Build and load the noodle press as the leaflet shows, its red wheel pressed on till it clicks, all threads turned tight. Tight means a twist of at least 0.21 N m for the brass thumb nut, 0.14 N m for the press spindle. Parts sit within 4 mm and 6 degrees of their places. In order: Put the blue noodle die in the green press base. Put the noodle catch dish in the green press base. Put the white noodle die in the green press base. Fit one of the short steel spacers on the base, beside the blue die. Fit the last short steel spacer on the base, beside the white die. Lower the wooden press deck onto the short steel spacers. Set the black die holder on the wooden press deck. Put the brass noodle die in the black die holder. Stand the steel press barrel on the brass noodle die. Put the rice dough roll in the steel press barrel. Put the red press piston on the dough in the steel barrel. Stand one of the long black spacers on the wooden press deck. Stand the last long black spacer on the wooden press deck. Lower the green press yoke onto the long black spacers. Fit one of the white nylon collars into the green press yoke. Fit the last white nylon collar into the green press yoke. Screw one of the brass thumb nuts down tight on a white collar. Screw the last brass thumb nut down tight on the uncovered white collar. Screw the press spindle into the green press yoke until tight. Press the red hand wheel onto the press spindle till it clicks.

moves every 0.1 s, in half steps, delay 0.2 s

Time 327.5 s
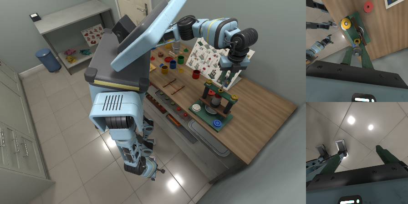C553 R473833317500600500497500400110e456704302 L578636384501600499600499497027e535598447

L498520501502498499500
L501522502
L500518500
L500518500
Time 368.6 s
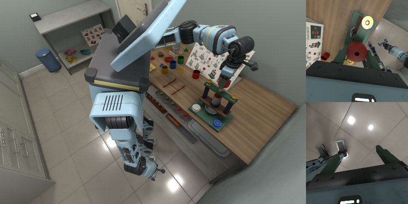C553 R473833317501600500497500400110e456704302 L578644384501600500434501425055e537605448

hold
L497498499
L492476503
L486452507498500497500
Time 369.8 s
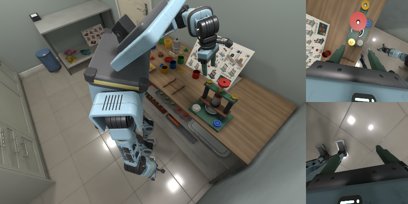C553 R473833317500600500497500400110e456704302 L557628397526596486435507425070e532596475

L489526505493502490500
L498512501498500497500
hold
L500500500
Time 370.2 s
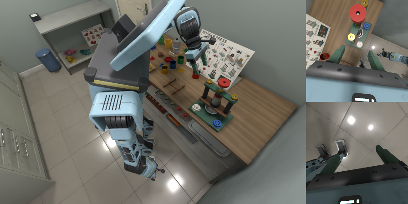C553 R473833317500600500497500400110e457704303 L551631400537590479435509425070e528597487

hold
hold
hold
hold
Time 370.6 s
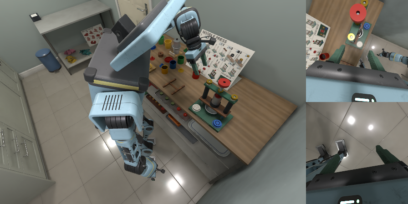C553 R473833317500600500497500400110e457704303 L551631400537591479435509424070e528598487

hold
hold
hold
hold
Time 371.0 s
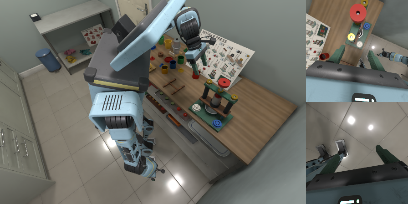C553 R473833317500600500497500400110e457704303 L551631400537591479435509424070e528598487

done
